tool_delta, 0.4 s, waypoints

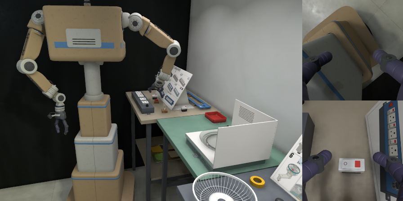R 39 525 1701, -15 64 76, 98 0 19, 58, tips 0 -38 145, 0 37 146. L -600 697 1299, 2 98 -18, -85 11 52, 58, tips 0 38 146, 0 -37 147. Base. Camera 1454, 0 34 94, 100 -1 0

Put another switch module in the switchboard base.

R473499521501500499499t500500500i500500500 L500500500500500500501t500501500i500499500 B500500500
